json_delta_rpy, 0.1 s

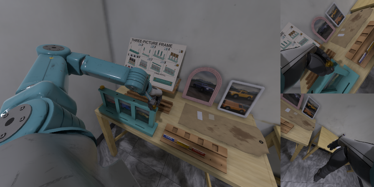R 396 -334 283, 0 0 -100, 100 0 0, 96, tips 15 -12 123, 21 106 124, 4 106 125. L 426 333 193, -1 1 -100, -100 -10 1, 21, tips 16 -29 124, 21 -65 126, 4 -65 125. Base. Head 51 39. Camera 119 66 604, 49 60 -63, 77 -64 0

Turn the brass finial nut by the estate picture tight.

{"left": {"position": {"x": -0.5, "y": -0.1, "z": 0.1}, "rotation": {"roll": -0.2, "pitch": 0.2, "yaw": -9.0}, "grip": 0.06}}
